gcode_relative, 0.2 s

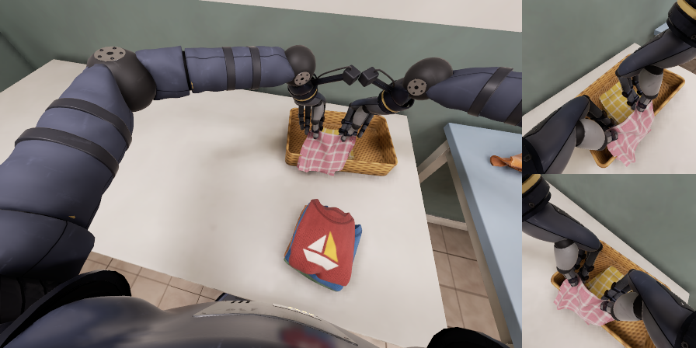R 567 -165 128, -28 23 -93, 95 20 -24, 0, tips 18 43 125, 22 56 127, 5 50 127, -13 47 122, -28 49 109. L 571 -86 128, -30 -20 -93, -92 30 24, 0, tips 16 -37 125, 22 -51 126, 4 -51 126, -12 -43 120, -27 -49 109. Base. Head 8 56. Camera 121 10 555, 55 8 -83, 14 -99 0

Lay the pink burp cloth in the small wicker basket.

T1 G91 G1 X18.8 Y-0.6 Z-9.2 A0.3 B-0.7 C0.1 S0.0
T2 G91 G1 X18.2 Y-1.0 Z-9.1 A-0.2 B-0.6 C-0.1 S0.2
